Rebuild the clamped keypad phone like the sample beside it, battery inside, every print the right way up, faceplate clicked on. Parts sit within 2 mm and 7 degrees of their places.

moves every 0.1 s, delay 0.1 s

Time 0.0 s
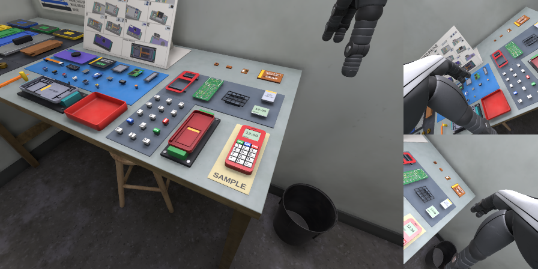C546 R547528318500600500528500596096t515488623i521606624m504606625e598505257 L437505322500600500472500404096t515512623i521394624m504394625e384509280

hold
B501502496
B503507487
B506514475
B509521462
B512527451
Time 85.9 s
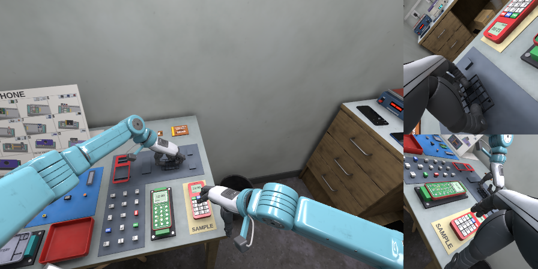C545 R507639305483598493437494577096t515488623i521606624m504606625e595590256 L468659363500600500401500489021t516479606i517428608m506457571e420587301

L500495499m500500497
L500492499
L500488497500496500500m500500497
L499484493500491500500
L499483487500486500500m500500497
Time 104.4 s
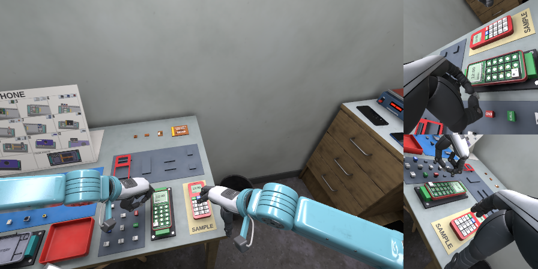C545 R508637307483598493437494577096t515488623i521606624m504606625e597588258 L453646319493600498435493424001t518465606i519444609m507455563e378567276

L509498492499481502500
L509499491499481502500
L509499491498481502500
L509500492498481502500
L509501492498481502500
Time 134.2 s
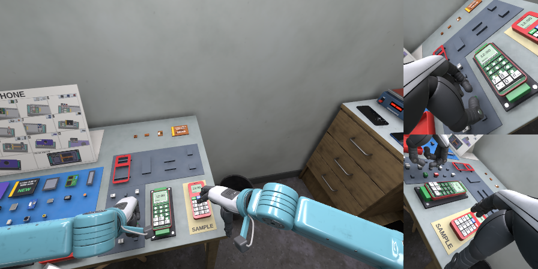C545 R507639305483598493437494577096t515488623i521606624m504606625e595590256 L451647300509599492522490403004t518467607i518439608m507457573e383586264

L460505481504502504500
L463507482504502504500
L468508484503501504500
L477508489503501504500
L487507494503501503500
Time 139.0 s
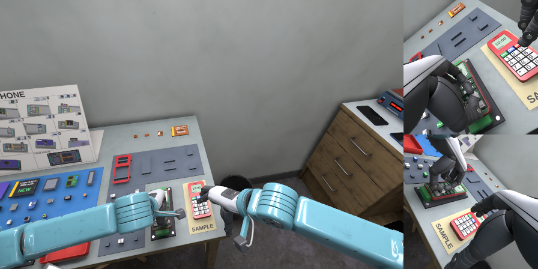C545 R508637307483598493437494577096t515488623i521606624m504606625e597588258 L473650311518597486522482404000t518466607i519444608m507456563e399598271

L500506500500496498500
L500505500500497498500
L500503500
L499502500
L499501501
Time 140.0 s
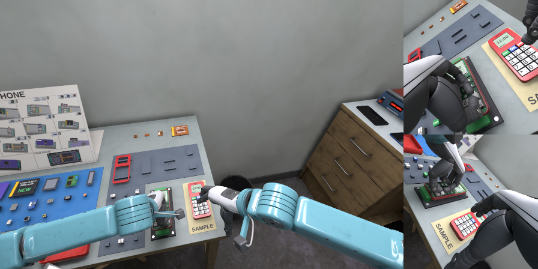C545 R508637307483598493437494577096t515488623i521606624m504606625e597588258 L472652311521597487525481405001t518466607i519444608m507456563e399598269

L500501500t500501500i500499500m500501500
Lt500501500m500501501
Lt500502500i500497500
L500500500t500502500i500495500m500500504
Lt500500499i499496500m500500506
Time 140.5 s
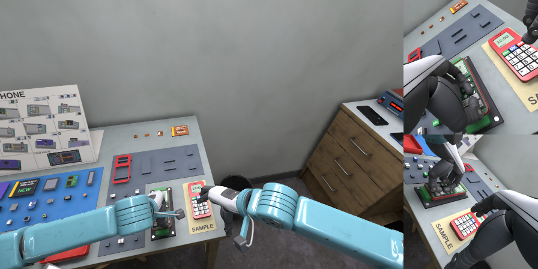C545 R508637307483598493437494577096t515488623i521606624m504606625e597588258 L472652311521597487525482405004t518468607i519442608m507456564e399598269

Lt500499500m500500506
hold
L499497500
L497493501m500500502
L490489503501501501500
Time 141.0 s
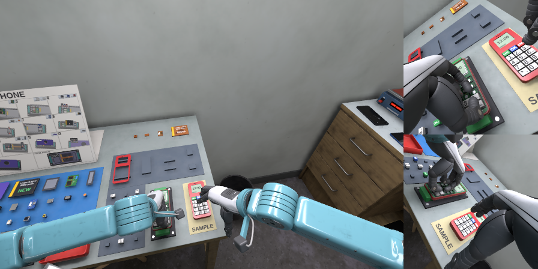C545 R508637307483598493437494577096t515488623i521606624m504606625e597588258 L472651311521597487525482405004t518467607i518439608m507456570e399598269

L481486505502501503500m500500502
L472488508502501504500m500500502
L465493511503502505500
L461497511504502506500m499500502e473471501
L460500511504502506500
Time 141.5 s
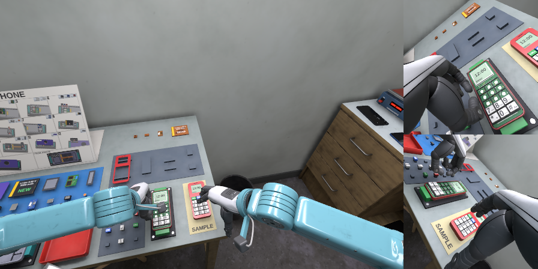C545 R508637307483598493437494577096t515488623i521606624m504606625e597588258 L459646315514598490524487404004t518467607i518439608m507456573e390590270

L461503511504502505500m500500501
L462505512504502505500
L465507511504502505500
L471508508504502505500
L481507505504502505500
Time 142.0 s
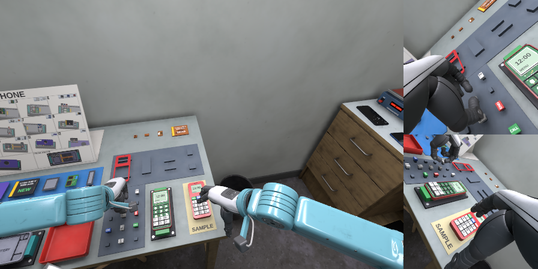C545 R507639305483598493437494577096t515488623i521606624m504606625e595590256 L436650320504600498520497402004t518467607i518439608m507457574e377576266

L490506502503502504500
L496504501502501503500
hold
hold
hold
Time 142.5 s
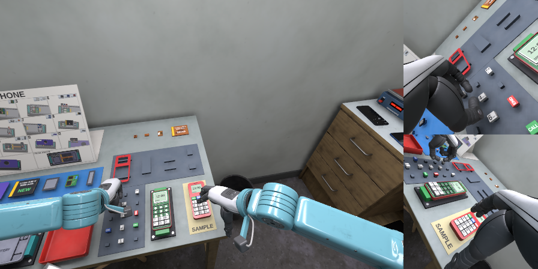C545 R507639305483598493437494577096t515488623i521606624m504606625e595590256 L433652320500600501519501402004t518467607i518439608m507457574e376576266

L501503501t500502500i500499500
L501506502
L501508503t500501500
L502508503
L501508502
L501508501
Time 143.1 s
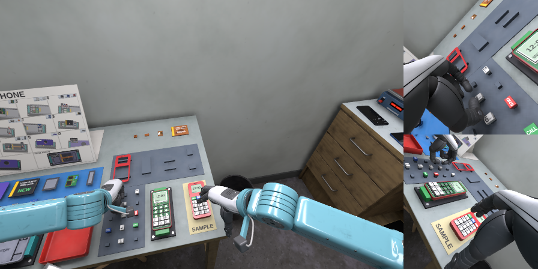C545 R507639305483598493437494577096t515488623i521606624m504606625e595590256 L434655321499600501519501402006t518468607i518438608m506457574e378578265

L500507500
L500506500
hold
hold
hold
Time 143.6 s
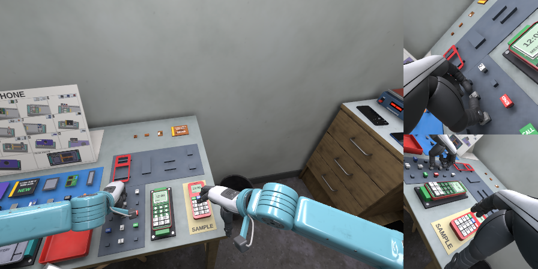C545 R507639305483598493437494577096t515488623i521606624m504606625e595590256 L434658322500600501519501402006t518468607i518438608m506456574e379581265

Lt500495500i501505500
hold
Li500506500
Li500505500
Lt500502499i500502499
Lt501499498i501503497m500500498
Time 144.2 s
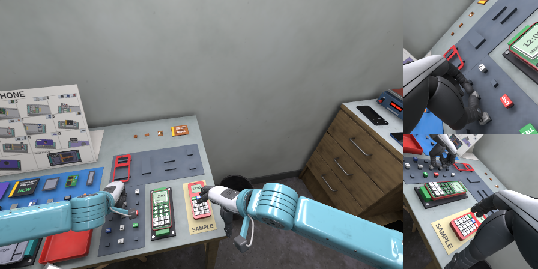C545 R507639305483598493437494577096t515488623i521606624m504606625e595590256 L434658322500600501519501402000t518465607i518443609m507457574e379580265

Lt501496497i501504496m500500497
Lm500500497
L500498500t500494497i501505498m500500497
L500495500m500500497
L504488498499500500500m500500497
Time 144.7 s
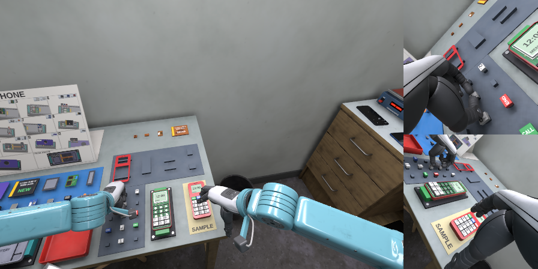C545 R507639305483598493437494577096t515488623i521606624m504606625e595590256 L434658321500600501519501402001t518466606i519444607m507456571e379580265

L511481496497499501500m500500497
L521478493496499501500
L533480488495498501500m500500497e517519510
L541487484494498502500
L545494483493499502500m500500497
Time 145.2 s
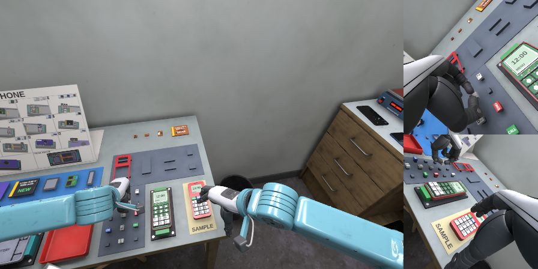C545 R507639305483598493437494577096t515488623i521606624m504606625e595590256 L442649318499600496521496402000t518465606i519444608m507456566e382583268

L542501485493499502500
L534506488494498502500
L522509492494498502500m500499499
L511508496495499501500
L504505499496499500500
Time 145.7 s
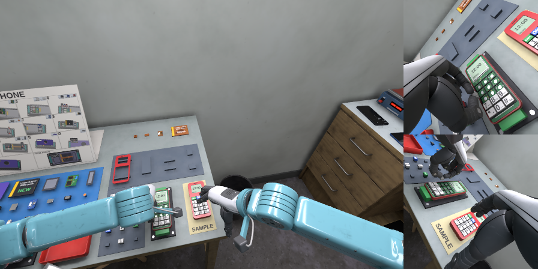C545 R508637307483598493437494577096t515488623i521606624m504606625e597588258 L462648313495599484524486404000t518465606i519444608m507456563e400598273

L501502500
L500501500
hold
hold
L500503500501498500500
L500506500501497499500
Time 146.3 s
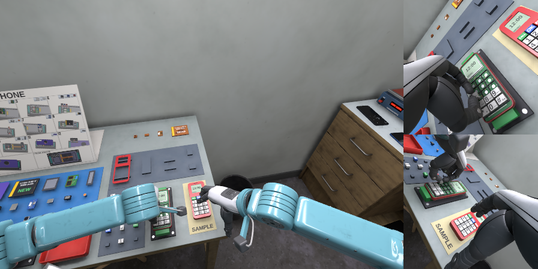C545 R508637307483598493437494577096t515488623i521606624m504606625e597588258 L463649312495598481525483405001t518465606i519444608m507455563e402599274

L500506500
L500504500500499499500
hold
L500500501
L500500501
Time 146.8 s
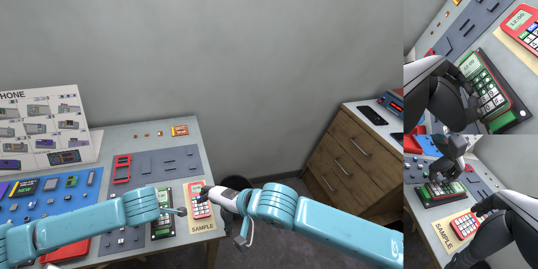C545 R508637307483598493437494577096t515488623i521606624m504606625e597588258 L464652312497598481527483405001t518465606i519444608m507455563e403599272

hold
L500501500
hold
hold
hold
Lt501495498
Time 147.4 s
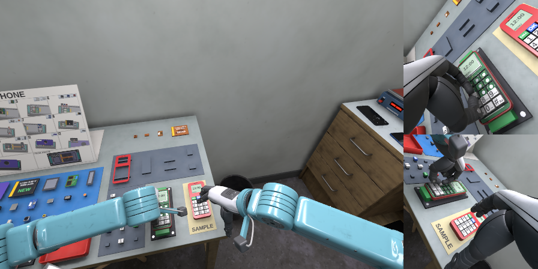C545 R508637307483598493437494577096t515488623i521606624m504606625e597588258 L464652312497598481527483405001t518465606i519444608m507455563e403599272

Lt500498499i500502499
Lt500501500i500499500
hold
Lt500502500i500498500
Li499496500m500501504
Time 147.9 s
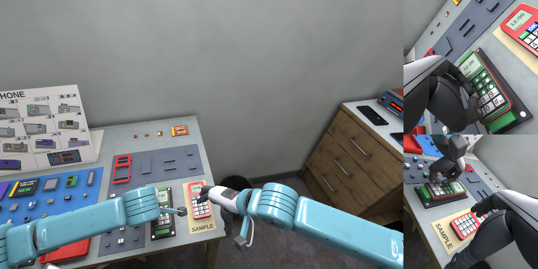C545 R508637307483598493437494577096t515488623i521606624m504606625e597588258 L463652312497598482527483405002t518466606i519443608m507455563e403599272

Lt500501500m500500506
Lm500500506
Lt500499500m500500506
L500497500i500499500m500500502
L498494499m500500502
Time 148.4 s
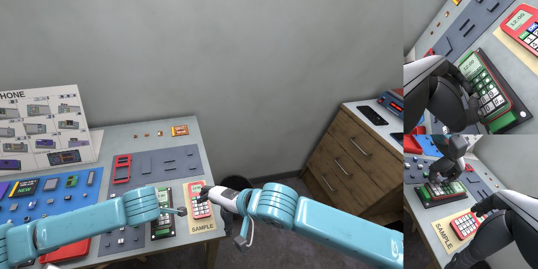C545 R508637307483598493437494577096t515488623i521606624m504606625e597588258 L463652312497598481527483405004t518467606i518440608m507456571e403599272

L491490497501500500500m500500502
L482487493503501500500e478485497
L475490490505502499500
L471495489506503499500m500500502
L469499489506503499500
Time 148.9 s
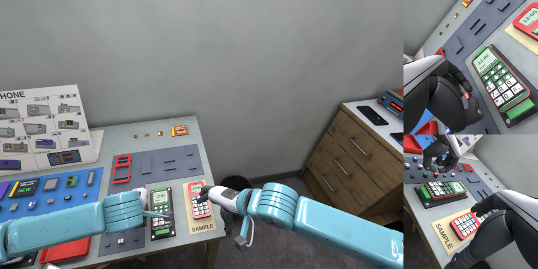C545 R508637307483598493437494577096t515488623i521606624m504606625e597588258 L455647309497599487525488404004t518467606i518439608m507456573e394594271

L469502489506503499500
L470505489506502499500
L472507490506502499500
L480508492505502499500
L489507495504502499500
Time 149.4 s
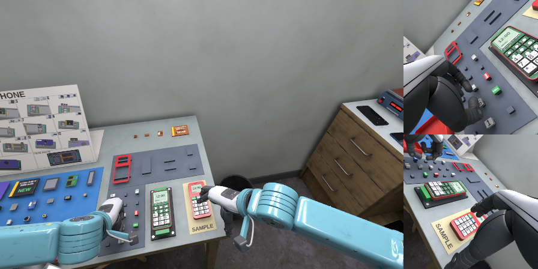C545 R508637307483598493437494577096t515488623i521606624m504606625e597588258 L440649304499600498521498402004t518467606i518439608m507456574e379578264

L495505498503501500500
hold
hold
hold
L501503501t500504500i500497500
L501506502
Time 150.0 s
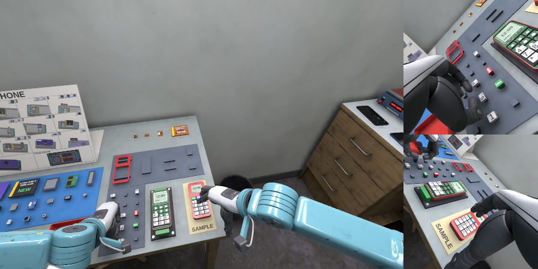C545 R508637307483598493437494577096t515488623i521606624m504606625e597588258 L438650304499600501520501402004t518467606i518439608m507456574e377575262

L501508503
L501508503500500499500
L501508502
L501508501
L500507500
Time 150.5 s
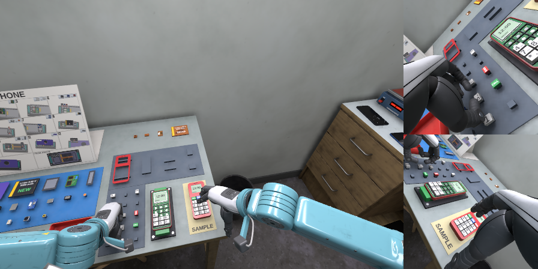C545 R508637307483598493437494577096t515488623i521606624m504606625e597588258 L439655305500600501520501402009t518470606i518436608m507456574e378578261

L499505500
L500503500
hold
hold
hold
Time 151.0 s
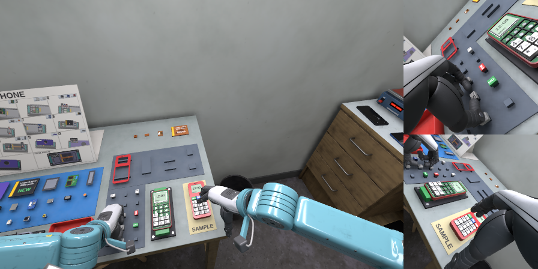C545 R508637307483598493437494577096t515488623i521606624m504606625e597588258 L439657305500600501520501402009t518470606i518436608m507456574e379579261

Lt500495500i500505500
hold
Li500505500
Li501505500
Lt500502500i500501499
Lt500501499i500502498m500500499
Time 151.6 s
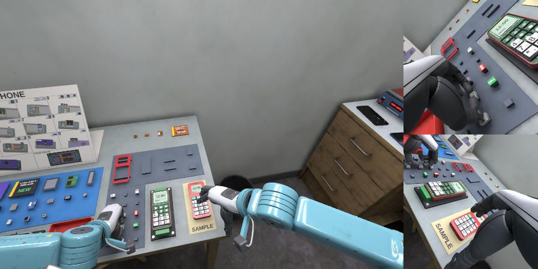C545 R508637307483598493437494577096t515488623i521606624m504606625e597588258 L439656305500600501520501402003t518467607i518442609m507456574e379579261

Lt501497498i501504497m500500497
Lt501494498i501506498
L500498500m500500497
L501494500m500500497
L502491500500502500500t500495497i501506497m500500497
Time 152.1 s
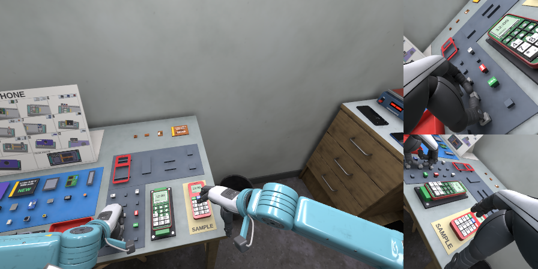C545 R508637307483598493437494577096t515488623i521606624m504606625e597588258 L439655305500600501520501402003t518467607i518442608m507456570e379579261

L504488501499508499500m500500497
L505488502499513498500m500500497
L508489503499516498500
L510490503498518498500m500500497
L511491504498519498500
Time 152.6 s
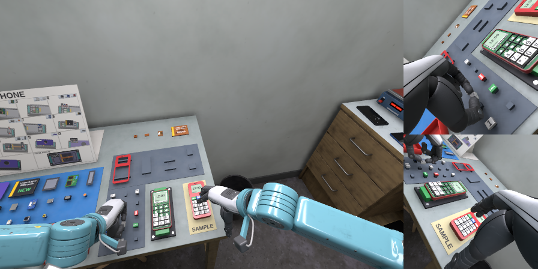C545 R508637307483598493437494577096t515488623i521606624m504606625e597588258 L442650306502600500500500400003t518467607i518442608m507456566e376573264

L512493504498519498500m500500497
L512494504498518498500
L513495505498518498500
L513496505497518498500
L514497505497519498500
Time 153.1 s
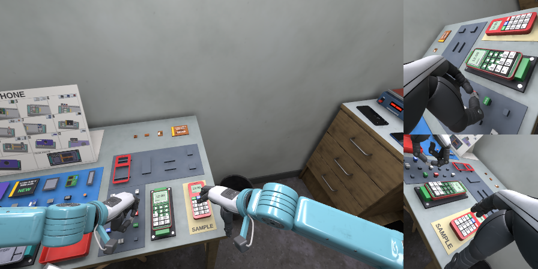C545 R508637307483598493437494577096t515488623i521606624m504606625e597588258 L448647308505600494467496406003t518467607i518442608m507456563e374566268

L514498505497519498500
L514498504497518498500
L513498504497518499500
L514499505498519499500
L514500505498519499500
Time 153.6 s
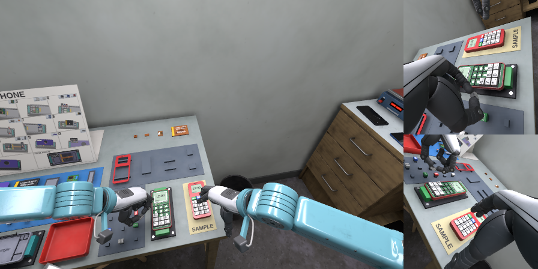C545 R508637307483598493437494577096t515488623i521606624m504606625e597588258 L456646310504599488437493423003t518467607i518442608m507456563e376566273

L515501504497518500500
L515501504497518500500
L515502504497519500500
L514503505497519500500
L513504504497519500500e515507519
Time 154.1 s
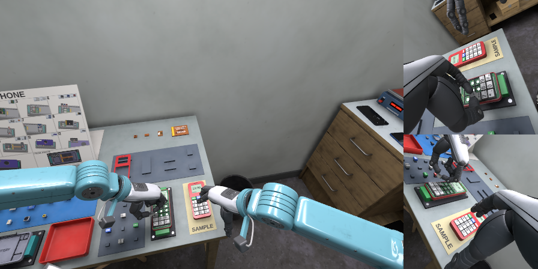C545 R508637307483598493437494577096t515488623i521606624m504606625e597588258 L463646312499598482415490448003t518467607i518442608m507456563e381569280

L513505504497519501500
L511505503497517501500
L508506502498515500500
L504505501499511500500
L502502500499506500500
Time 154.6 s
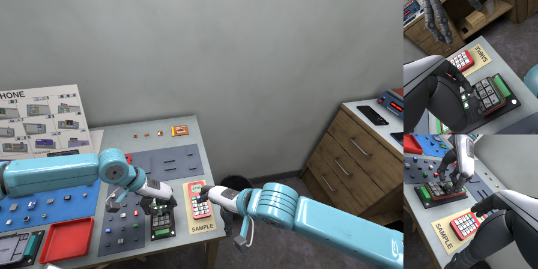C545 R507638305483598493437494577096t515488623i521606624m504606625e595590256 L467651312493597479404488477003t518467607i518442608m507456563e387575286

L500500500
hold
hold
L500503500500501501500
L500506500499502502500
L501506500
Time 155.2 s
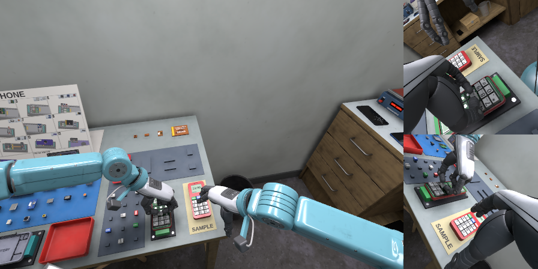C545 R507638305483598493437494577096t515488623i521606624m504606625e595590256 L467652312491597478403486481003t518467607i518442608m507456563e389576288

L500504500
L500502500
hold
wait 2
L500501501
hold
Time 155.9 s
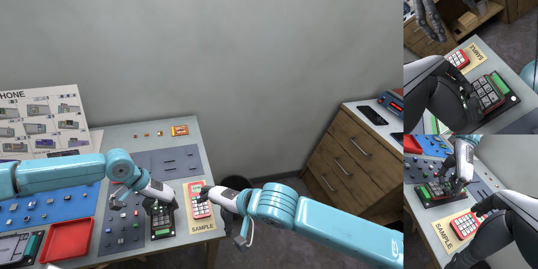C545 R507638305483598493437494577096t515488623i521606624m504606625e595590256 L467653312490597478403485482003t518467607i518442608m507456563e390577288

L500500500
hold
hold
hold
Lt500497498i501504498m500499500
Lt500499500i500501500m500499500
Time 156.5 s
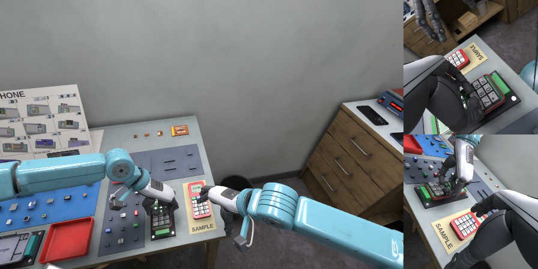C545 R507638305483598493437494577096t515488623i521606624m504606625e595590256 L467653312490597478403485482003t518467607i518442608m507456563e390577288

Lt500501500i500499500m500501500
Lt500502500i500498500m500501500
Lt500503500i500497500
Lt500501500i500496500m500500505
Li499497500m500500506
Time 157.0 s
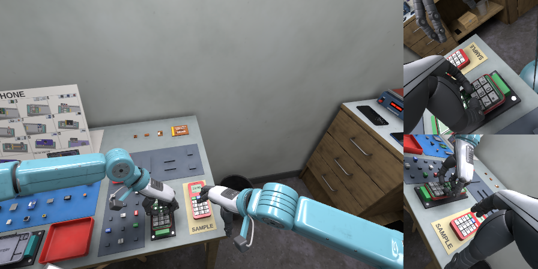C545 R507638305483598493437494577096t515488623i521606624m504606625e595590256 L467653312490597478403485482006t518469607i518441608m507456563e390577288

Lm499500508
L500499500m499500506
L500496501t499499499m500500504
L496492504501500499500m500500502
L489488509503501498500m500500502
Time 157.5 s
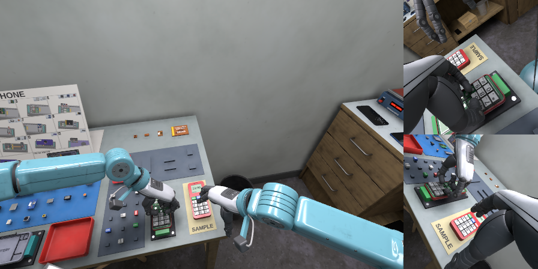C545 R507638305483598493437494577096t515488623i521606624m504606625e595590256 L467652312490597478403486482007t518469607i518437608m506457573e389576288

L480487516505501498500
L471490524506500497500
L464496530506500497500
L461501532507500496500
L464505530507501496500
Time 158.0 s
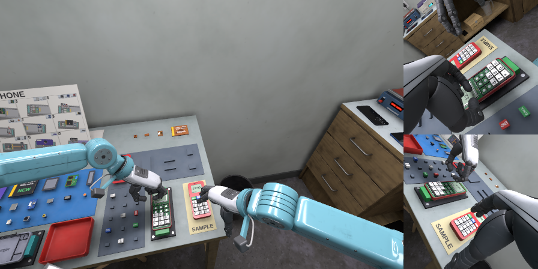C545 R507638305483598493437494577096t515488623i521606624m504606625e595590256 L456648322494599486402491482006t517469606i518437608m506457574e384570285

L470508524507501497500
L478508517507500497500
L487507510506500497500
L493505505505501498500
L498503502
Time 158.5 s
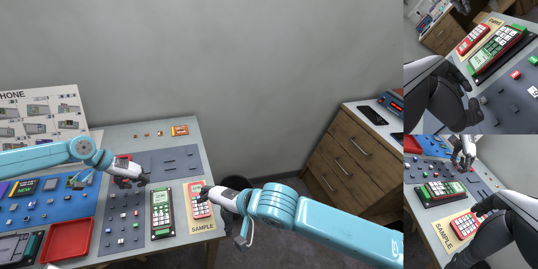C545 R507638305483598493437494577096t515488623i521606624m504606625e595590256 L442651334500600498402500482006t517469606i518437608m506457574e381570282

L500501500501500500500
hold
hold
L501503499
L502506499
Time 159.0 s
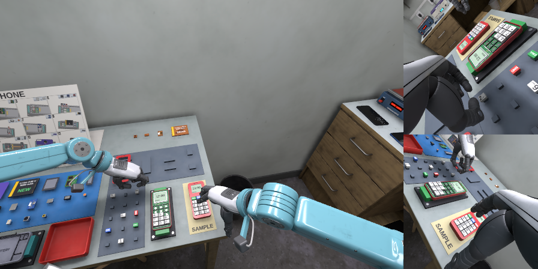C545 R507638305483598493437494577096t515488623i521606624m504606625e595590256 L441652334501600500402501482006t517469606i518437608m506457574e381570281

L502508499500499500500
L502509499
L501509499500499500500
L501508499
L501506500
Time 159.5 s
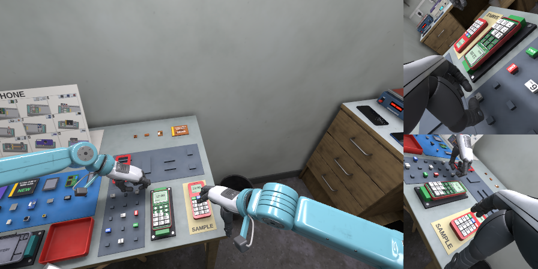C545 R507638305483598493437494577096t515488623i521606624m504606625e595590256 L442656333501600500402501481006t517469606i518437608m506457574e382573282

L500505500
L500503500
hold
hold
L500500500t500498500i500504499
Lt501495500i501506499
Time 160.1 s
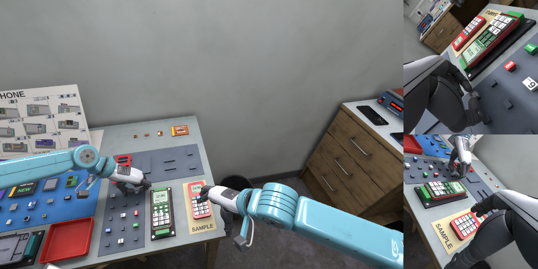C545 R507638305483598493437494577096t515488623i521606624m504606625e595590256 L442658333501600501402501481006t517469606i518437608m506457574e383573282

hold
Lt500497500i501505500
Li501505500
Lt500502499i500501499
Lt500499498i500502498m500500498
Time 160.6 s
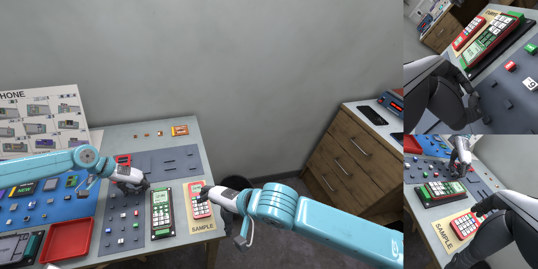C545 R507638305483598493437494577096t515488623i521606624m504606625e595590256 L442658333501600501402501481000t518465607i519443608m506457574e383573282

Lt501496497i501503497m500500497
Lm500500497
L500496500t501494498i501505498m500500497
L501492500500499500500m500500497
L502489499500494501500m500500497
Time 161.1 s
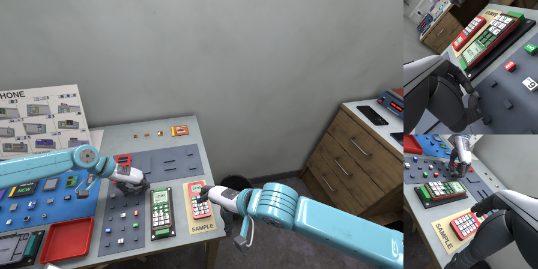C545 R507638305483598493437494577096t515488623i521606624m504606625e595590256 L442657333501600500402501481000t518465606i519444607m506457571e383573282

L504489497500489502500i500506497m500500497
L506489495500484502500
L507489493500482502500m500500497
L508491492500481502500
L510492492500481502500m500500497
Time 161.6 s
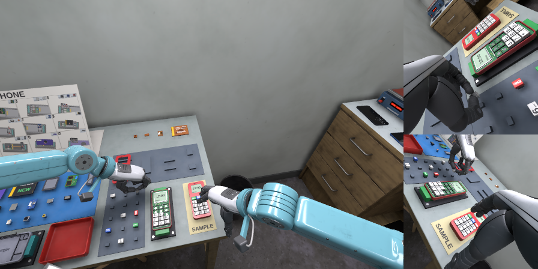C545 R507639305483598493437494577096t515488623i521606624m504606625e595590256 L445652332498600501408498461000t518466607i519444608m506457567e379567280

L510494492500480502500
L510494493500480502500
L511495492499480502500m500499499
L511496492499480502500
L511497492500480502500
